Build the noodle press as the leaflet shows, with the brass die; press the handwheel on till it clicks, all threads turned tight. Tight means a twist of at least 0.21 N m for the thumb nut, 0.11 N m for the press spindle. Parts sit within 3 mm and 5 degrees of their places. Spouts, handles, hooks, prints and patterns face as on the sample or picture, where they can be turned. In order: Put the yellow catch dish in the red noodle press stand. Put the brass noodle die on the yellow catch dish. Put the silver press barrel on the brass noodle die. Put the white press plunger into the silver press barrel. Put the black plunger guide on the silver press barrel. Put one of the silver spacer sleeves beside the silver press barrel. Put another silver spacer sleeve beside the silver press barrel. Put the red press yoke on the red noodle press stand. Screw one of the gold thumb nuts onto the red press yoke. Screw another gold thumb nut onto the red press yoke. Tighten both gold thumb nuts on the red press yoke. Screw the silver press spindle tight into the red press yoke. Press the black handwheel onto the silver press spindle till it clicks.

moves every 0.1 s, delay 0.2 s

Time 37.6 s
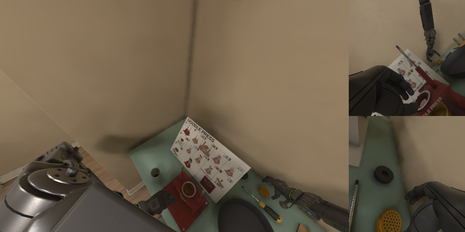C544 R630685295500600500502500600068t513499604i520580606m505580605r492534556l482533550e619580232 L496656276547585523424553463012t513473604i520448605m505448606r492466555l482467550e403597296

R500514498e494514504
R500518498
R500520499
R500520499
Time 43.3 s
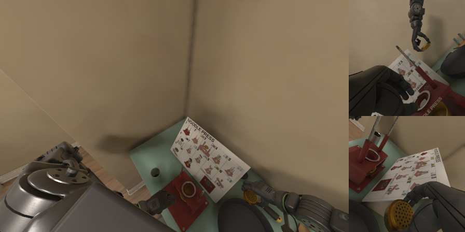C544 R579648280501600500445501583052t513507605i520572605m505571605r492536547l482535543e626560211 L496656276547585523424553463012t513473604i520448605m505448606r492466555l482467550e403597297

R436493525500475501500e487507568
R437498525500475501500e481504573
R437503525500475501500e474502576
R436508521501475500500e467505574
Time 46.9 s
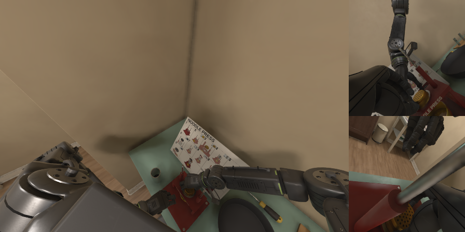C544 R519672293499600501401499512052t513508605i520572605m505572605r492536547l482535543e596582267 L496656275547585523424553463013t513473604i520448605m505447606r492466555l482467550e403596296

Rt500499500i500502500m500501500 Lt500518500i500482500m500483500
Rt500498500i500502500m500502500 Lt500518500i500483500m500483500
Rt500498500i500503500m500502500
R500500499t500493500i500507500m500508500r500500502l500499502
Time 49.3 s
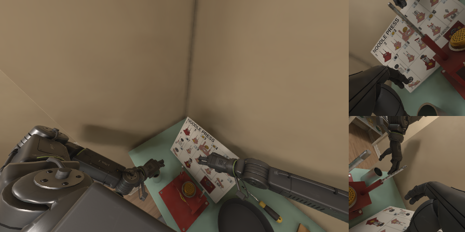C544 R540634308492594534413477543069t513498604i520580605m505580605r492534555l482533550e618574241 L476660312502598520429515432069t512501604i520420605m505420605r492466555l482467550e396580301

R516449537512521500500 L496518504488501500500
R517450537511519500500 L499515501
R518453535509516499500 L500510500
R517461529507512499500 L500504499
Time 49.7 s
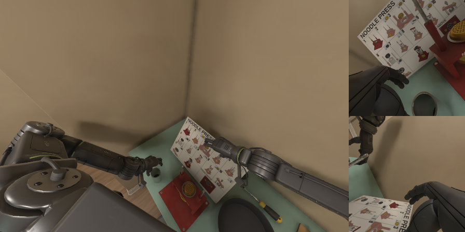C544 R545618320501588547424470558069t513498604i520580605m505580605r492534555l482533550e619578237 L473665314500600501428501431069t512501604i520420605m505420605r492466555l482467550e396576302

R513470521505509499500e499489511
R508481513e500491507
R504490506
hold
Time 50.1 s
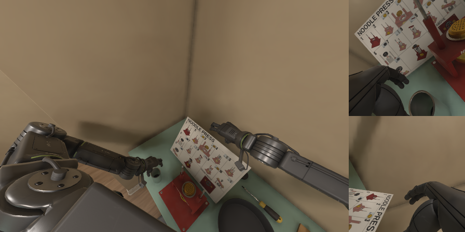C544 R550605330508585552433466566069t513498604i520580605m505580605r492534555l482533550e618576241 L473667314500600500428500431069t512501604i520420605m505420605r492466555l482467550e396577302

hold
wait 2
L500504498
L499508497
L499514497
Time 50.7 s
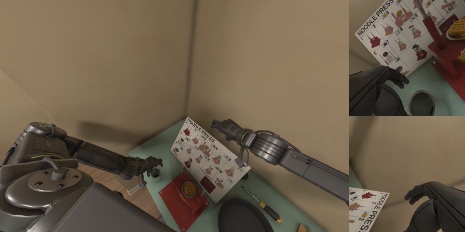C544 R551604331509584553433466566069t513498604i520580605m505580605r492534555l482533550e618575242 L473667314500600500428500431069t512501604i520420605m505420605r492466555l482467550e396577302

L500517497
L500520498
L500520498
L500518499
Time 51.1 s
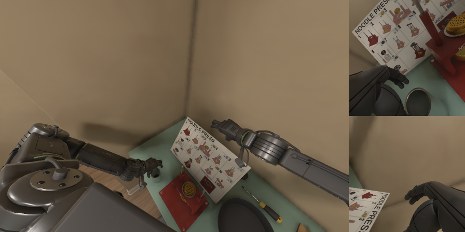C544 R551604331509584553433466566069t513498604i520580605m505580605r492534555l482533550e618575242 L473671314500600500428500431069t512501604i520420605m505420605r492466555l482467550e397580303

L500515499
L500509499
hold
hold
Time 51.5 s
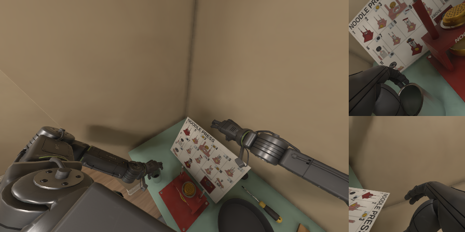C544 R551604331509584553433466566069t513498604i520580605m505580605r492534555l482533550e618575242 L473678314500600500428500431069t512501604i520420605m505420605r492466555l482467550e399583303

L500500499
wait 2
Lt500494500i500505500m500505500
hold
Lt500494500i500505500m500505500
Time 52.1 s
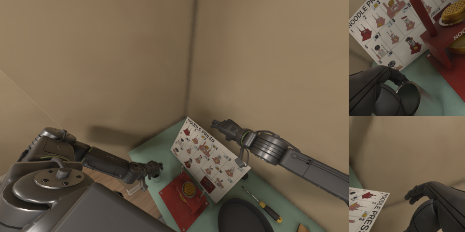C544 R551604331509584553433466566069t513498604i520580605m505580605r492534555l482533550e618575242 L473679314500600500428500431069t512501604i520420605m505420605r492466555l482467550e400584303

Lt500495500i500505500m500505500
Lt500495500i500505500m500505500
Lt500499500i500505500m500505500
Lt500496500i500502500m500501500
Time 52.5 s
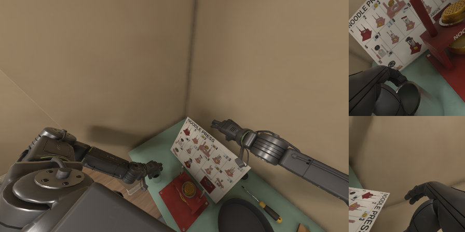C544 R551604331509584553433466566069t513498604i520580605m505580605r492534555l482533550e618575242 L473679314500600500428500431056t512495604i520426605m505426605r492466555l482467550e400584303

Lt501487499i500505500m500505499r500500498l500500498
Lt501478498i499509500m500509499
Lt501475497i499511499m500511498r500500497
Lt501475496i499513499m500512498l501500498
Lr500500498
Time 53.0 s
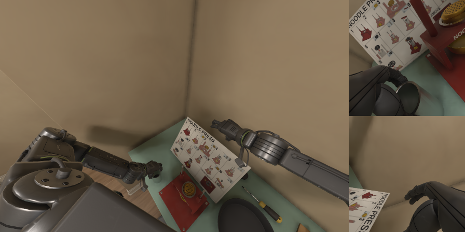C544 R551604331509584553433466566069t513498604i520580605m505580605r492534555l482533550e618575242 L473679314500600500428500431051t513493604i520428605m505429605r492466554l482467549e400584303

Lr500500498l501500498
Lr500500498l500500498
hold
Lt502476496r500500498l500500498
L500498499
L500493499
L501485499r500499498l500499499
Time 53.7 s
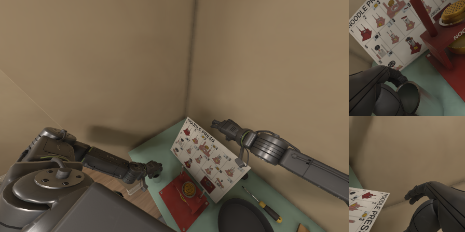C544 R551604331509584553433466566069t513498604i520580605m505580605r492534555l482533550e618575242 L473679314500600500428500431051t512492604i520429605m505429605r492466550l482467545e400584303

L505470500500501500500e495483504
L512457502500502500500
L524448505500503500500
R501499498 L536446508500503500500
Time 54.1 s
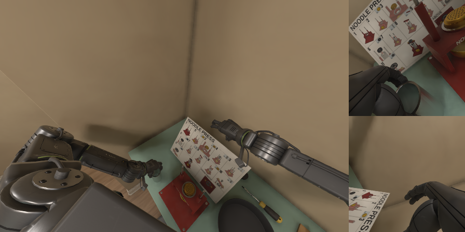C544 R551604331509584553433466566069t513498604i520580605m505580605r492534555l482533550e618575241 L473673314500600500428500431051t512492604i520429605m505429605r492465548l482466544e399582303

L547450510500504500500
L555455511500505500500
L561462511500505500500e540504534
L564468510500506500500
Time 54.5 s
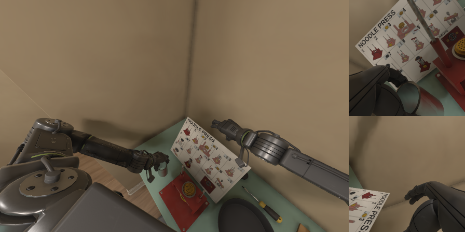C544 R551604331509584553433466566069t513498604i520580605m505580605r492534555l482533550e618574242 L485657317500600500425500434051t513492604i520429605m505429605r492465547l482466543e400577307

L566474508501506500500
L567478504501507500500
L568481496501509500500
L565483486500512500500e561505523
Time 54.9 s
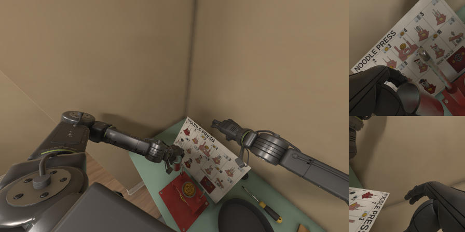C544 R551604331509584553433466566069t513498604i520580605m505580605r492534555l482533550e618574241 L505648321500600500421499439051t513492604i520429605m505429605r492465547l482466543e414579317

L552483470500516499500e550502517
L534483454500520499500e535499511
L509483443500523499500e514498505
L488485439500524499500e498497500
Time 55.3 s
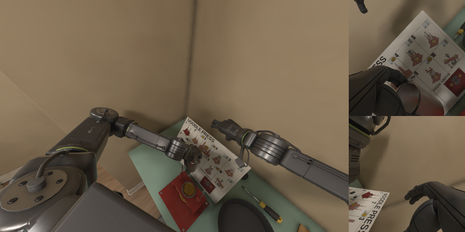C544 R551604331509584553433466566069t513498604i520580605m505580605r492534555l482533550e617574241 L525643316499600500413499450051t513492604i520429605m505429605r492465547l482466543e432581325

L475492445500524500500e486496498
L472500455500522500500e482497496
L479509471499516500500e485501495
L488514484499510500500e492503496
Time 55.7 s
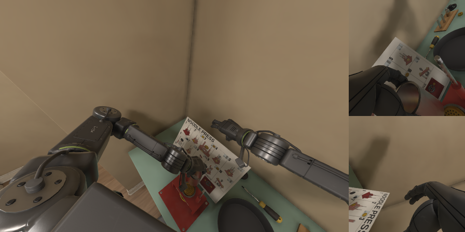C544 R551604331509584553433466566069t513498604i520580605m505580605r492534555l482533550e618574242 L522639298500600501403500475051t513492604i520429605m505429605r492465547l482466543e435581326

L495512494
hold
hold
L499499498
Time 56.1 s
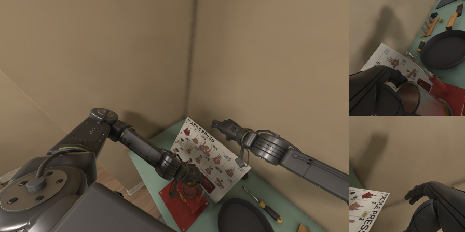C544 R551604331509584553433466566069t513498604i520580605m505580605r492534555l482533550e618574241 L519644292500600500401500486051t513492604i520429605m505429605r492465547l482466543e431582325

hold
hold
hold
L500503499
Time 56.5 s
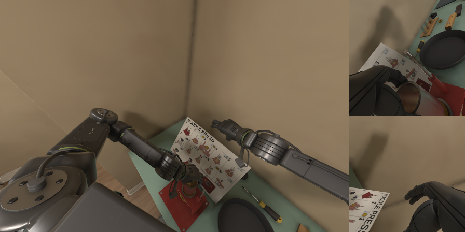C544 R551604331509584553433466566069t513498604i520580605m505580605r492534555l482533550e618574242 L519644292500600500401500486051t513492604i520429605m505429605r492465547l482466543e431582324

L499508499499499501500
L499512499
L499513500
L499512499
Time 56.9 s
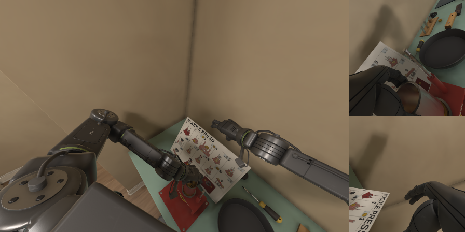C544 R551604331509584553433466566069t513498604i520580605m505580605r492534555l482533550e618574241 L518646292499600499401499486051t513492604i520429605m505429605r492465547l482466543e431583324

L500509499
L500505499
hold
hold
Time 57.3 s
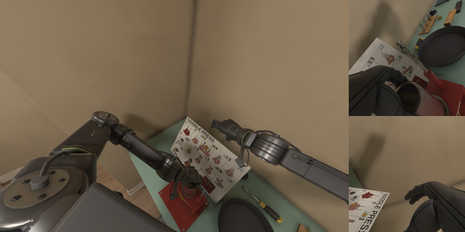C544 R551604331509584553433466566069t513498604i520580605m505580605r492534555l482533550e618574241 L518650292499600499401499485051t513492604i520429605m505429605r492465547l482466543e431585323

Lt502476496i497513499m501512498r500499499l500499499
hold
hold
L499500499t501488499i499507500m500506499
